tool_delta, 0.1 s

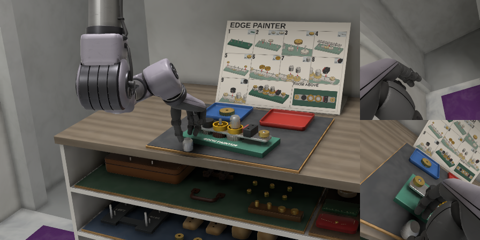R -18 543 1300, 0 100 0, 58 0 81, 38, tips 15 21 124, 23 73 125, 5 75 125, -11 41 61, -27 37 56. L -717 369 1670, 0 100 0, -11 0 -99, 96, tips 15 12 123, 26 -105 124, 5 -106 125, -16 -106 122, -40 -102 103. Base. Camera 599, -2 36 93, 100 7 0

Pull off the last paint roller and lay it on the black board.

R490510465500500500507t500495500i500504500m500503500r500499504l500501503 L500500500 B500500500
